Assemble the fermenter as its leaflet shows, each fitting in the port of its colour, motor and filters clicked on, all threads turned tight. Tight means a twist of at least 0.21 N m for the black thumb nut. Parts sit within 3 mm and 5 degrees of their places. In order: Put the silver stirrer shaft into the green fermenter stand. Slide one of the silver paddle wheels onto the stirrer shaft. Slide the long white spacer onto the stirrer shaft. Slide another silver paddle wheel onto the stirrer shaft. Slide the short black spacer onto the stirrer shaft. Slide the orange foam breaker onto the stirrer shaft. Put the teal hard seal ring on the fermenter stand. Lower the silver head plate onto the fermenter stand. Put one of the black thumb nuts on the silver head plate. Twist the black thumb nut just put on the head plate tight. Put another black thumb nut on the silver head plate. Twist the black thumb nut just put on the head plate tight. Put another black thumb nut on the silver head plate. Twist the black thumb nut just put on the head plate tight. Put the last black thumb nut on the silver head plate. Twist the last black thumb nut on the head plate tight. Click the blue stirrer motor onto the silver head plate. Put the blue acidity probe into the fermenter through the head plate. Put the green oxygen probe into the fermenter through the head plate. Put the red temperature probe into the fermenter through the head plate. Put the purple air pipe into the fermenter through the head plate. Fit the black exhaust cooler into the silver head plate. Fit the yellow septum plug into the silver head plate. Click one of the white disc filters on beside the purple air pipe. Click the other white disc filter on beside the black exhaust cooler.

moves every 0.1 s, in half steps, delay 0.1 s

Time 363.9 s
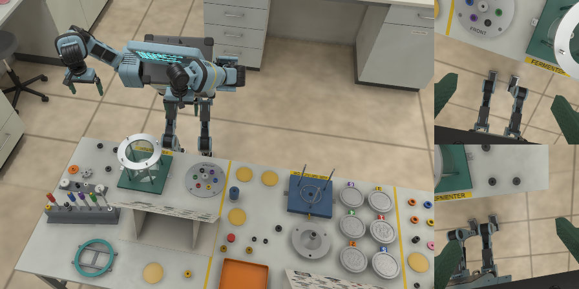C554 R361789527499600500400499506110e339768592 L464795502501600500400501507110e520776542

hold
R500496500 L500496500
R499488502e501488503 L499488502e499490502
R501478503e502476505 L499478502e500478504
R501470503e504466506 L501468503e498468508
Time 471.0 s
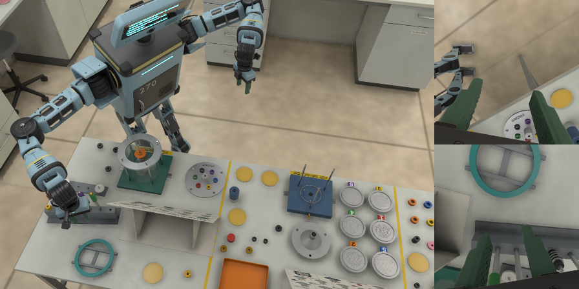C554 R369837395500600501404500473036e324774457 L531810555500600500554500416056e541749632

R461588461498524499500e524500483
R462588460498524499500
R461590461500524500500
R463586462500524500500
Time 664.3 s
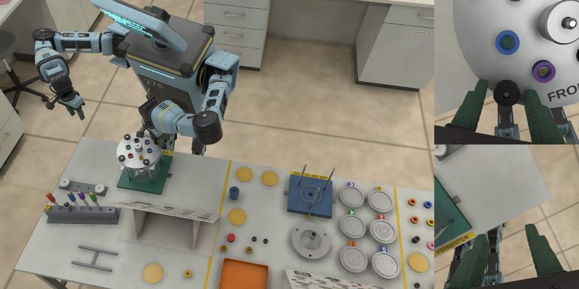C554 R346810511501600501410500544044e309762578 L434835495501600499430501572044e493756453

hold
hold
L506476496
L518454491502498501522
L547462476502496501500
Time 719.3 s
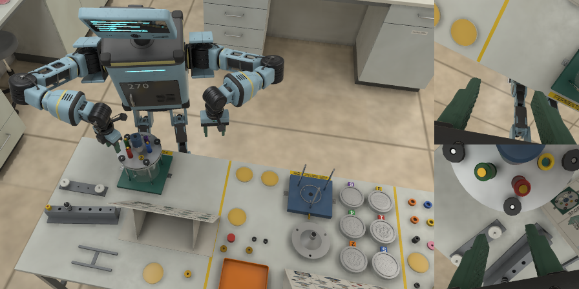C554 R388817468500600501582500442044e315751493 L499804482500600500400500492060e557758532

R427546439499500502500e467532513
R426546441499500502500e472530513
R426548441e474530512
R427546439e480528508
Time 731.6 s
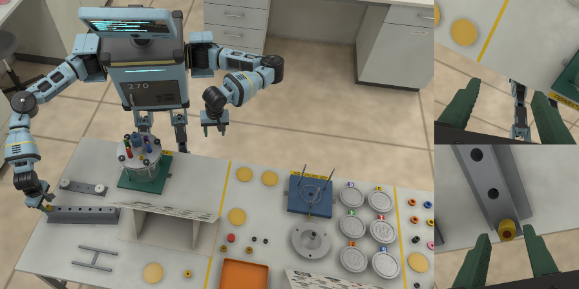C554 R317863426500600500485500401038e307778496 L499804482500600500400500492060e557758532

R500518500
R499506502
hold
R500500500500500500462
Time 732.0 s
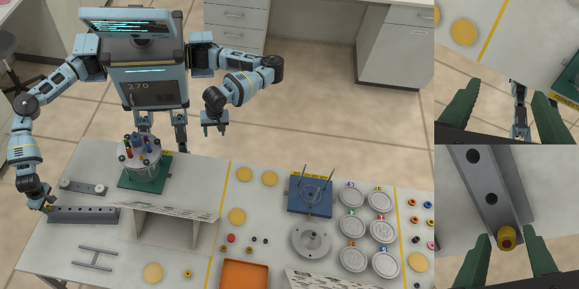C554 R318866426500600500486500401038e307779496 L499804482500600500400500492060e557758532

hold
hold
hold
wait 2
R500472500e495478502
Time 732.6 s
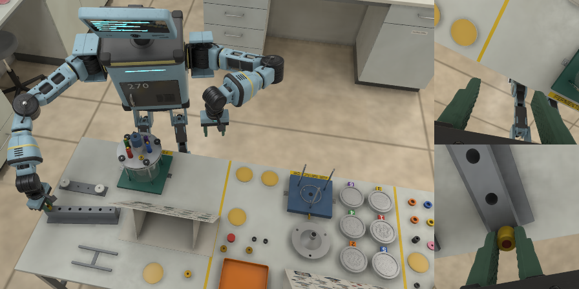C554 R318866426500600500486500401019e307779496 L499804482500600500400500492060e557758532

R504444502
R523426508500508500500
R548428520500514500500
R570442531502522501500
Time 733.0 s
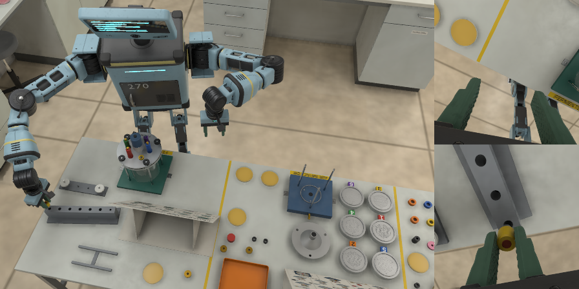C554 R320856427500600499483500401019e305773498 L499804482500600500400500492060e557758532

R587456537503526499500e497464505
R593462537501528498500e504466500
R593464537501528498500e508470497
R594464540501530498500e515472492
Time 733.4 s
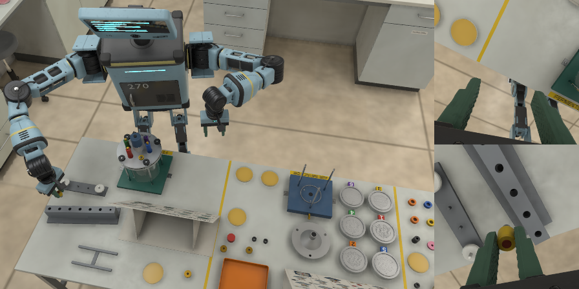C554 R339844435500600499463499407019e304763499 L499804482500600500400500492060e557758532

R595464543503530499500e519472489
R595460538500528500500e525470485
R592466539500528500500e528474482
R593462537501528498500e533472482
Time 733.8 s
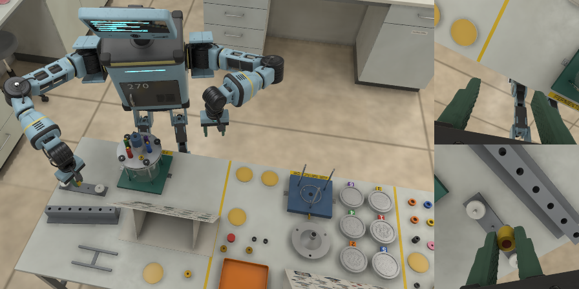C554 R360836444499600499444499417019e309757496 L499805482500600500400500492060e557758532

R592464539503528499500e538472480
R594464540501530498500e546472478
R594464540501530498500e552466478
R594462540501528498500e557468478
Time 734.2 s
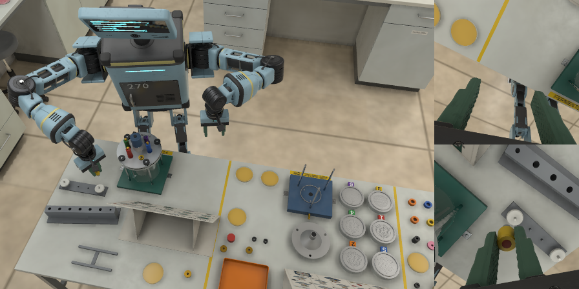C554 R380828453500600500427500432019e319750491 L499804482500600500400500492060e557758532

R594462540500528500500e560468480
R592464539502528501500e564470482
R590464538501528498500e567470485
R590464538501528498500e570470489
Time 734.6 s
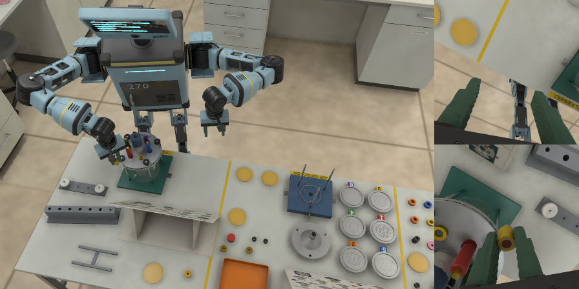C554 R398821460499600500416499446019e329745488 L499804482500600500400500492060e557758532

R584468538500526500500e570472491
R569472528500522500500e555478495
R546484520501516498500e537488497
R524488509
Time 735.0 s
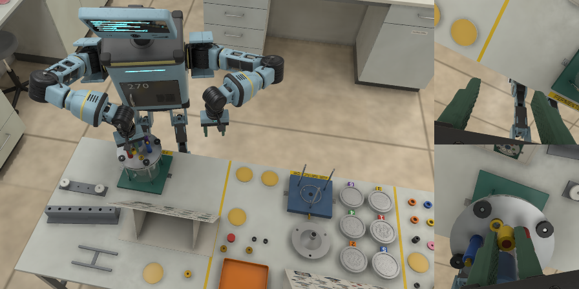C554 R417814469499600500406499465019e345739486 L499805482500600500400500492060e557758532

hold
hold
hold
R498516504
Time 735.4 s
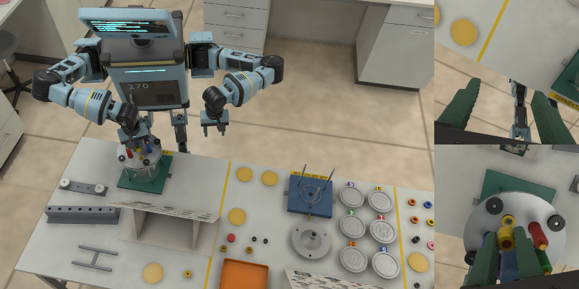C554 R418813469500600500406500467019e346738486 L499804482500600500400500492060e557758532

R498530510
R496538514501500503500
R497536512
R496536514
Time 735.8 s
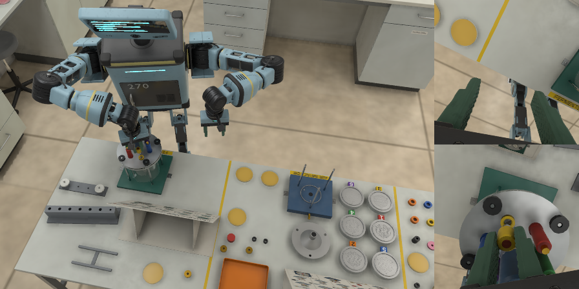C554 R418819471499600500406499467019e346741485 L499804482500600500400500492060e557758532

R497536512
R498532510e506508496
R499528506
R499524502
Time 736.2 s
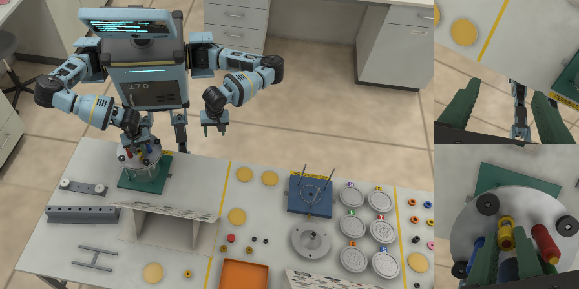C554 R417826474499600500406499467019e347743484 L499804482500600500400500492060e557758532

R499526502
R500522500
R498522499
hold
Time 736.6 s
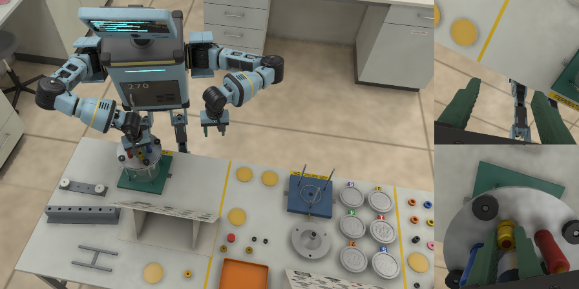C554 R417831474499600500406499467019e348746483 L499804482500600500400500492060e557758532

R499504502
hold
hold
R499504502501500503513
hold
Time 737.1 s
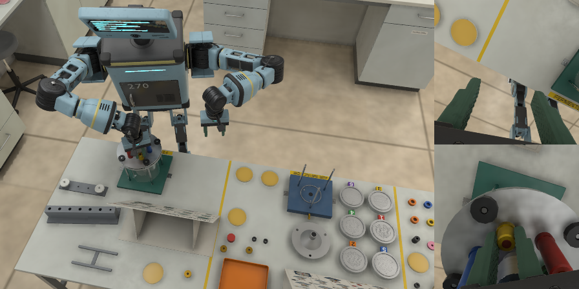C554 R417832474499600500406499467019e348746483 L499804482500600500400500492060e557758532

R500504500500500500500
hold
hold
hold
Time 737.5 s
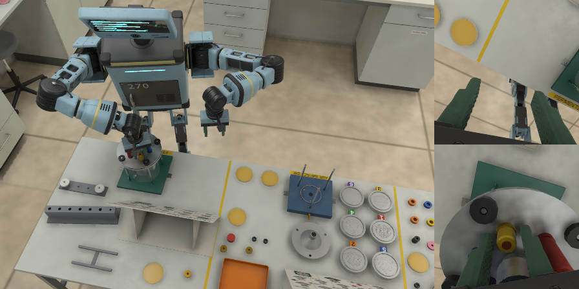C554 R417833474499600500406499467032e348746482 L499804482500600500400500492060e557758532

R498470499501500498500
R495440497501502498496
R473422492499508497500e462458524
R449426487501514498500e442460530
